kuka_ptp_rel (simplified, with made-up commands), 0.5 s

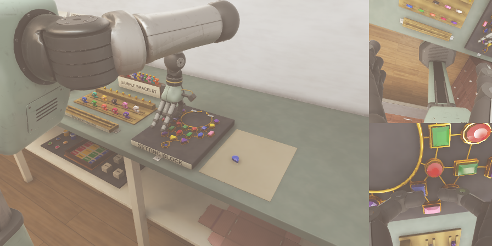R joints 92 33 -112 88 -72 7 -21, 538 -203 35, -10 2 -100, -97 23 10, 15, tips 0 -16 125, 23 98 133, 0 17 131, -23 97 134. L joints 152 5 -140 73 -85 69 -139, 540 142 495, 0 0 -100, 0 -100 0, 126, tips 0 76 145, 23 -74 147, 0 -74 147, -23 -74 147. Torso joints 730. Base. Camera -313 -558 589, 80 29 -53, 33 -94 -1

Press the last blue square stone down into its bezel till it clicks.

R: PTP_REL {A1 -0.30, A2 -0.22, A3 -0.16, A4 -0.66, A5 0.25, A6 0.02, A7 -0.39}
R: GRIP(19.5)
R: SET_thumb({thumb_x 0.0, thumb_y -2.3, thumb_z 2.8})
R: SET_index({index_x 0.0, index_y -1.5, index_z 1.2})
R: SET_ring({ring_x 0.0, ring_y 1.4, ring_z -1.0})
L: PTP_REL {A1 -0.06, A2 -0.25, A3 -0.32, A4 -0.29, A5 0.00, A6 0.28, A7 -0.27}
